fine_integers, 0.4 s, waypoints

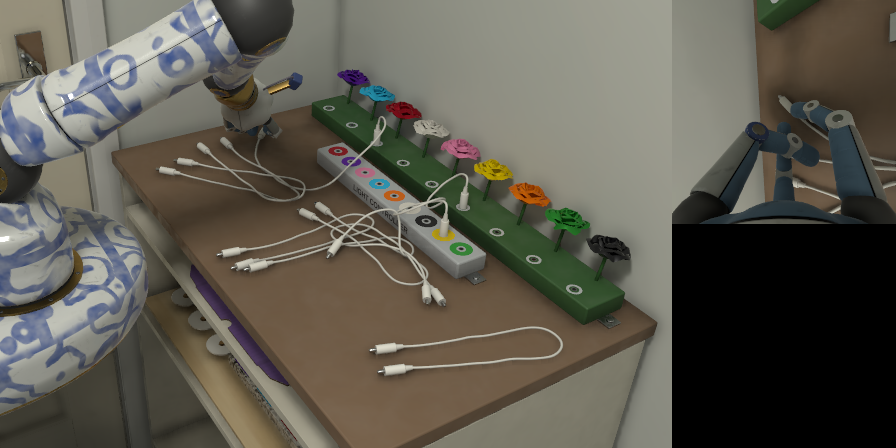R 557 308 892, 49 53 -69, -47 -51 -72, 26, tips 0 28 102, 15 9 146, -15 9 147. Base. Camera -67 -922 1585, 45 70 -55, 85 -52 4
55748,30821,89237,-21982,8630,-3698,2610,0,2812,10209,1529,858,14628,-1515,875,14686,0,0,0

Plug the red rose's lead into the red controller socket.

57004,32394,88137,-22016,8475,-3658,2585,0,2783,10168,1524,846,14632,-1516,869,14691,-8,12,2
